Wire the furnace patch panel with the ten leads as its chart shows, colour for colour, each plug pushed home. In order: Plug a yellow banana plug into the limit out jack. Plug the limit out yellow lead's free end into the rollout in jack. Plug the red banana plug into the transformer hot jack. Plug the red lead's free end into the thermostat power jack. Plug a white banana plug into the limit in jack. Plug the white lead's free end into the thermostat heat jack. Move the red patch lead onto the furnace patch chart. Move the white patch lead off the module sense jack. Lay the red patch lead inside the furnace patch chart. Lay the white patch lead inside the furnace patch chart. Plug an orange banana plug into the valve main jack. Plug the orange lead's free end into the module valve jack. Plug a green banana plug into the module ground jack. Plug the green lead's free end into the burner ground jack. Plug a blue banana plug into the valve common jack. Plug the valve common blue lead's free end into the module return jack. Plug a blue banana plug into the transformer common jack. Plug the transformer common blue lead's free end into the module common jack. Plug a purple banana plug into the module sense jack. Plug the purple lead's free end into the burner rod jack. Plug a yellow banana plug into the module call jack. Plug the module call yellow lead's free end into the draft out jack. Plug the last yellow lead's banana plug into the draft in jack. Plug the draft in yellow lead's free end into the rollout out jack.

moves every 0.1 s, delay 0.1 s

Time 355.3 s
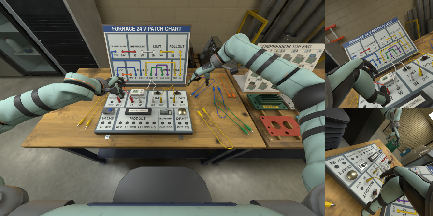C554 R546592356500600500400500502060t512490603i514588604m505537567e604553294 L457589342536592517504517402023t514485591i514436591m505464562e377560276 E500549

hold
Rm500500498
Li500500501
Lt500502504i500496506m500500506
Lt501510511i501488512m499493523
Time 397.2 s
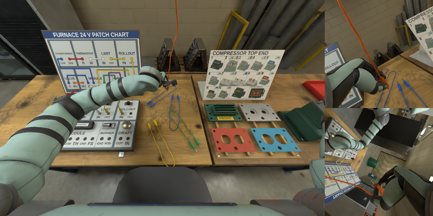C554 R517494347451547573417500445003t515527591i515548591m505538552e594522297 L507594356536592517504516401005t512472605i521454607m505455605e421573305 E500549

Lt503488496
Lm499504498
hold
hold
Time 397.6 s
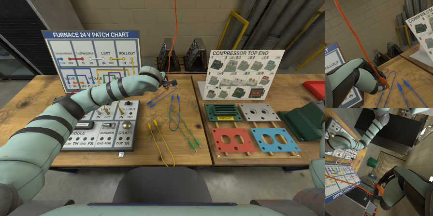C554 R517494347451547573417500445003t515527591i515548591m505538552e594522297 L507594356536592517504516401004t511472604i521455606m506455604e421573305 E500549

hold
B498503500
Lt505488496 B494510500
B489517500
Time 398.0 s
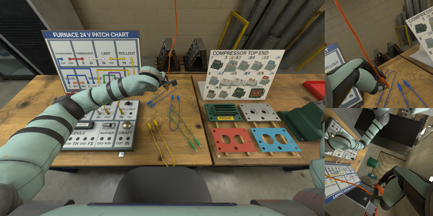C554 R517494347451547573417500445003t515527591i515548591m505538552e594522297 L507594356536592517504516401004t511472604i521455606m505455604e421573305 E500549

L495497497 B485523500
B482529501
Li497511496m500503499 B478535501
B474540501
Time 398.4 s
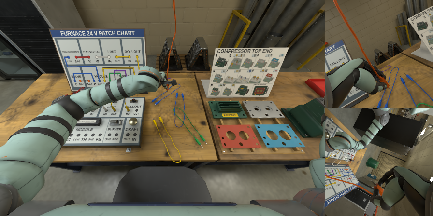C554 R516493347451547573417500445003t515527591i515548591m505538552e593522297 L506594356536592517504516401004t512472604i521455606m505456604e420573304 E500549

B471545501
B469550501
B467553501
B465555501
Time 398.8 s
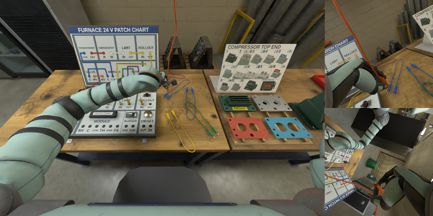C554 R517494347451547573417500445003t515527591i515548591m505538552e593522297 L506594356536592517504516401004t512472604i521455606m505456605e420573304 E500549

B464557501
B464558501
B464558501
B464558501
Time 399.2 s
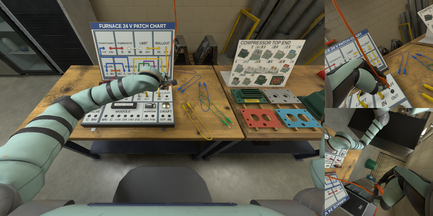C554 R517494347451547573417500445003t515527591i515548591m505538552e594522297 L507594356536592517504516401004t512472604i521455606m505456605e421573305 E500549

B464556501
Lt505487496i496512495m500502499 B466554501
B468551501
B470547500
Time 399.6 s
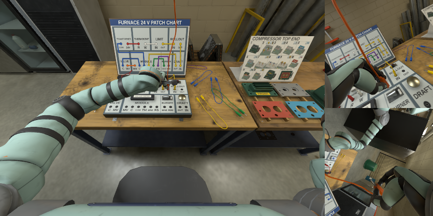C554 R517493347451547573417500445003t515527591i515548591m505538552e595522298 L507594356536592517504517401004t512472604i521455606m505456605e422573305 E500549

B473543500
B476538501
B480532501
B484526500
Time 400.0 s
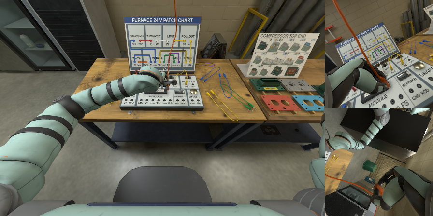C554 R517493348451547573417500445003t515527591i515548591m505538552e595523298 L507594357536592517504516401004t512472604i521455606m506456605e422573305 E500549

B487519500
B492513501
Lm499501500 B497506500
hold
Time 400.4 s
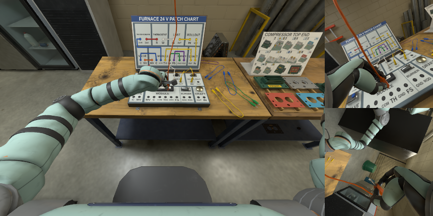C553 R517493348451547573417500445003t515527591i515548591m505538552e595523298 L507594357536592517504517401004t512472604i521455606m506456605e422573306 E500549

hold
hold
hold
hold
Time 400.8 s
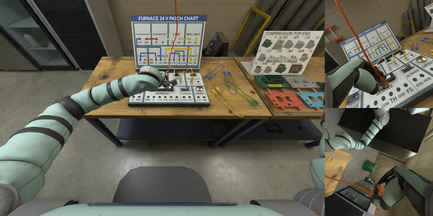C554 R517494348451547573417500445003t515527591i515548591m505538552e594522297 L507595356536592516504516401004t512472604i521455606m505456605e421573304 E500549

Lt506486496i496512495
hold
Li495513495
Lt506486495
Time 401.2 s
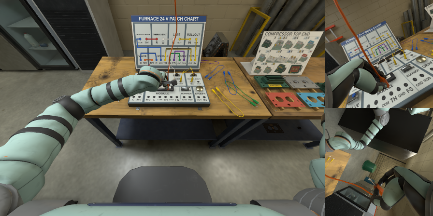C554 R517493347451547573417500445003t515527591i515548591m505538552e595522298 L507594356536592517504516401003t512472604i522455606m505456605e421573305 E500549

Li495514494
Lt505486495
Lt505485495
R499503498 L496498499i495515494
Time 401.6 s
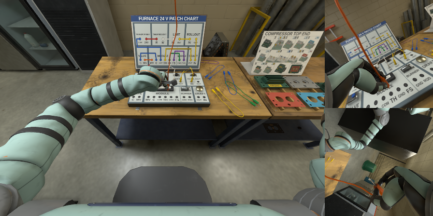C554 R517494347451547573417500445003t515527591i515548591m505538552e594522297 L507594356536592517504516401003t513472604i522455606m505457605e421573305 E500549

R500509498 L491498501t505485495m500504497
R501519499 L483499503499501501500t505485495i493515493
R501530498 L475499505497501502500t506485495
R501538498 L467498507497501502500t507484495m500502499
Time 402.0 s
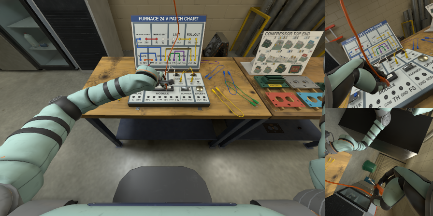C554 R517499347451547574417500445003t515527591i515548591m505538552e596526297 L503594357535592516503516401001t511471604i524456606m505459603e418572304 E500549

R502544498 L462498507497501502500
R502547497 L460498507497501502500m500499500
R502548497 L460498508497501502500
R502548497 L461498508497501502500
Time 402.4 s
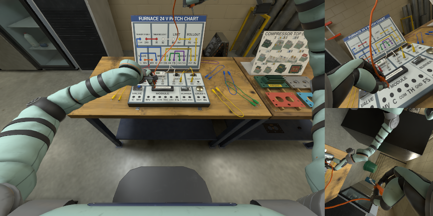C554 R518518347451547574417500445003t515527591i515547591m505538552e603540295 L487594361533594511501511401001t513471605i519453607m505461601e406569300 E500549

R502548498e509531491 L461500508497501502500
R502547498e509530489 L463503507497501501500
R502547497 L466507506497501501500t505485494i497517493m500498502
R502547497 L472513505
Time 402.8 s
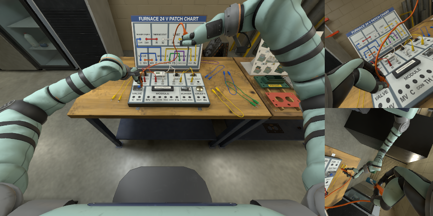C554 R519541346451547574417500445003t515527591i515547591m505538552e608555290 L470595365530595506499506400001t513471605i519453607m504461601e396566295 E500549

R503548498 L478518504499500501500
R503548498 L485522502t503489497i499514495m501495503
R502547498 L492524501t501490497i500514495
R502543498 L497521500i500515494
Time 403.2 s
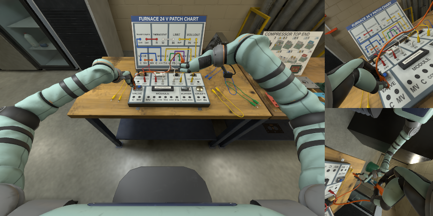C554 R520563346451547573417500445003t515527591i515547591m505538552e610569284 L460604367529596503498504400001t515471604i518452607m504461601e392569291 E500549

R502537497 L499518499i498516494
R502527497 L500513498i496514495m500498501
R501516498 L501508499
R500507499 L501503499m500501500
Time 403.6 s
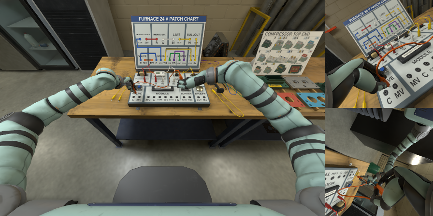C554 R521580345451547573417500444003t515527591i515547591m505538552e609580279 L459613368529596503498504400002t512471604i522454606m505458603e393573289 E500549

hold
hold
hold
R500498499501500500500
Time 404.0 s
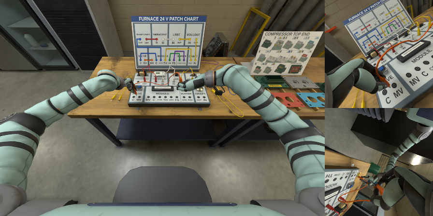C554 R521582345451547573417500445003t515527591i515547591m505538552e609581278 L459614368529596503498504400002t512471604i520453607m505459603e393574289 E500549

hold
hold
L509501499502500504500
L517504499504500508500
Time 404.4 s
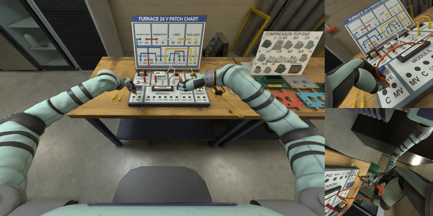C554 R521582345451547574417500445003t515527591i515547591m505538552e609581278 L459614368529596504498504400002t512471604i520453607m505459603e393574289 E500549

L512505501503500506500
L503506503
L499506503
L498505502
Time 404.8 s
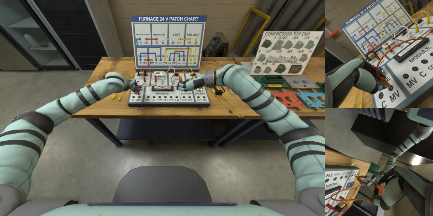C554 R521582345451547574417500445003t515527591i515547591m505538552e609581278 L463617369522597507498508400002t512471604i520453607m505459603e397576292 E500549

L498504502
L499503501
L500504499
L501504499
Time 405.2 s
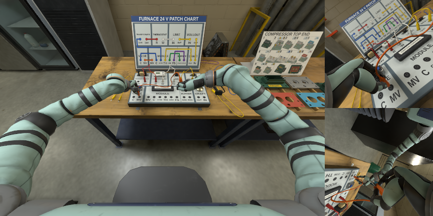C554 R521582345451547574417500445003t515527591i515547591m505538552e609581278 L463619370522597507498508400002t512471604i520454607m505459603e398577292 E500549

L500502499
Lt503488497
L500501499t503487496i497515494m500500499
Lt504485495i497516493m500501499
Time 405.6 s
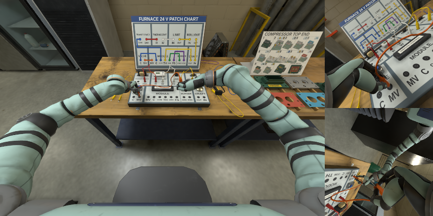C554 R521582346451547574417500445003t515527591i515547591m505538552e609581278 L463621370522597507498508400002t512471605i520454607m505459603e398578292 E500549

hold
Li494513494m500502499
hold
L500502499
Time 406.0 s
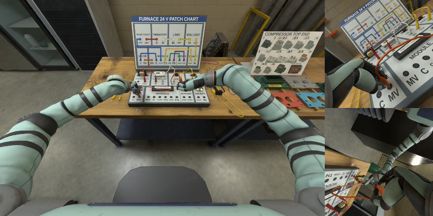C554 R521582346451547574417500445003t515527591i515547591m505538552e609581278 L463621370522597507498508400000t510470604i524457606m505460602e399578292 E500549

L500505499t507487496i492513495
L500508499
R500499499 L500508500t508487496i492515494e502501501
L500510499i496516493m500499500
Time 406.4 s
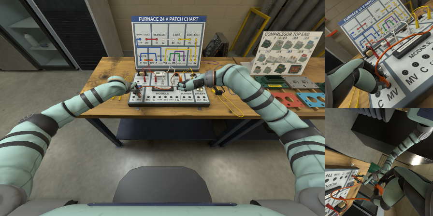C554 R521582346451547574417500445003t515527591i515547591m505538552e609581279 L463622370522597507498508400000t511470604i520453607m505461602e399579292 E500549

L499512499
hold
L500507499
hold
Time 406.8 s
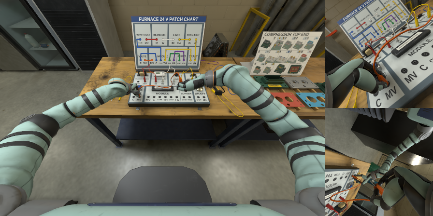C553 R521582346451547574417500445003t515527591i515547591m505538552e609581279 L463625370522597507498508400001t513471605i520453607m505461601e399579292 E500549

Lt504486495
L499499498
L500497499t502490497i498513496m500500501
L500497499t501497499i500505499m500501500
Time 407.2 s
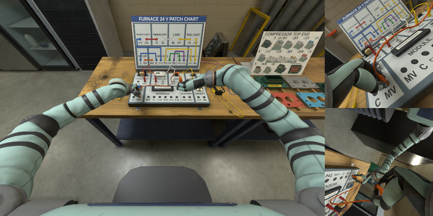C554 R521582345451547574417500445003t515527591i515547591m505538552e609581278 L463625370522597507498508400001t514471604i519453607m505461601e399580291 E500549

Lt500501500i499500500m500499500
Lt500501500i499498500m500498500
Lt500501500i499496500m500497500
Lt501502500i499497500m500496501
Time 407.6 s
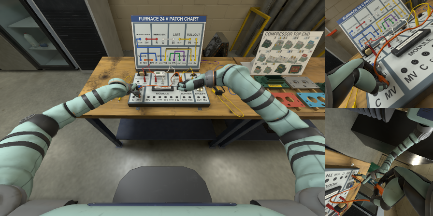C554 R521582345451547574417500445003t515527591i515547591m505538552e609581278 L463625370522597507498508400004t513473605i519452607m505461601e399579291 E500549

Lt501505499i500493499m501491501
Lt500510500i500486498m501481503
Lt499512500i500486496m501475503
Lt499508500i501488498
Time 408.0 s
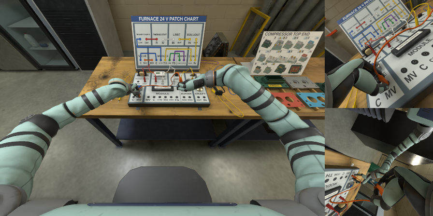C554 R521582345451547574417500445003t515527591i515547591m505538552e609581278 L463625370522597507498508400016t514478604i519446607m505452602e399579291 E500549

Li501495500m500492502
Li501499501m499500501
hold
hold
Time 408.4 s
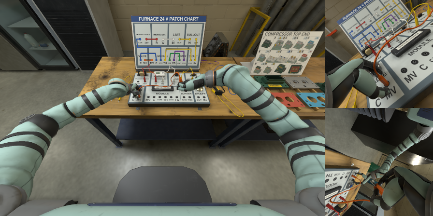C554 R521582345451547574417500445003t515527591i515547591m505538552e609581278 L463625370522597507498508400037t513485604i520435605m505435605e399579291 E500549

L499494499
L499489499
L499480498
L500471497500501500500t500502500i500497500m500497500
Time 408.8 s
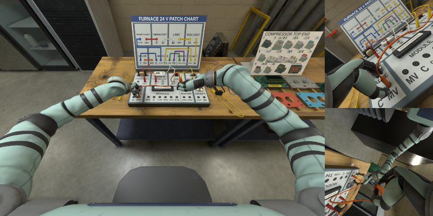C554 R521582345451547574417500445003t515527591i515547591m505538552e609581278 L463622370522597507498508400037t513486604i520436605m505436605e398578291 E500549

L503463496499503499500
L506458496499504498500t500502500
L512455495498505497500
L517453493498507496500t500501500
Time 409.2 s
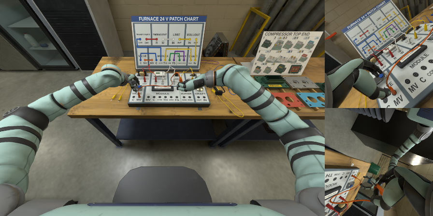C554 R521582345451547574417500445003t515527591i515547591m505538552e609581278 L465606368524597505493507400041t513487604i520433605m505433605e396571293 E500549

L519452493498508496500
L521452493498509496500
L522452493498509496500
L523454492497509496500
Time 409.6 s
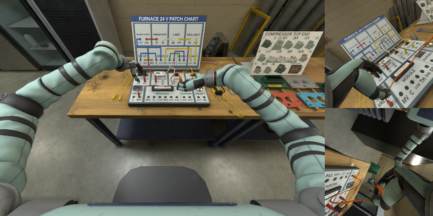C554 R521582345451547574417500445003t515527591i515547591m505538552e609581278 L474585365530595499481505402042t513488604i520433605m505433605e397561298 E500549

L526459491497509495500
L530465490497509495500
L536476489497510494500
L541487487497511494500
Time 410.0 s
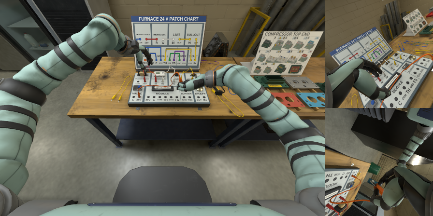C554 R521582345451547574417500445003t515527591i515547591m505538552e609581278 L486568361535593490468502405042t513488604i520433605m505433605e403553303 E500549

L546495485498512494500
L548499485498512494500
L544500486497510494500
L537500488498508495500
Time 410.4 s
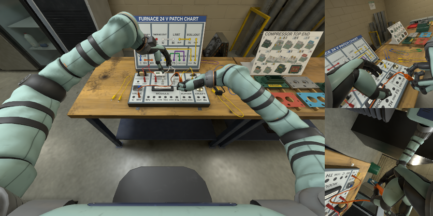C554 R521582345451547574417500445003t515527591i515547591m505538552e609581278 L507567354540589479451501413042t513488604i520433605m505433605e415553308 E500549

L526500491499506496500
L514500493499504497500
L505499496
hold
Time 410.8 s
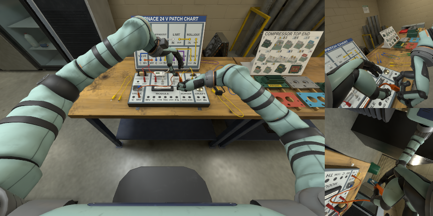C554 R521582345451547574417500445003t515527591i515547591m505538552e609581278 L517567351543586473444502417042t513488604i520433605m505433605e423555310 E500549

hold
hold
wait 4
L501505495501499500500t500499500
L504511491t500495500i500503500m500503500
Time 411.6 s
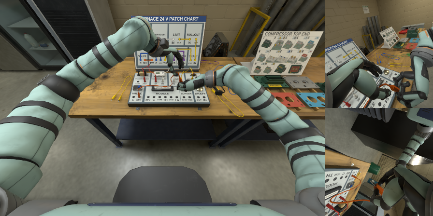C554 R521582345451547574417500445003t515527591i515547591m505538552e609581278 L517567351543586473445502417042t513488604i520433605m505433605e424556310 E500549

L506516489502498500500t500498500i500502500m500502500
L506518489t500495500i500505500m500505500
L505513491501499499500t500499500i500501500m500501500
L503508494t501493499i500503499m500503499
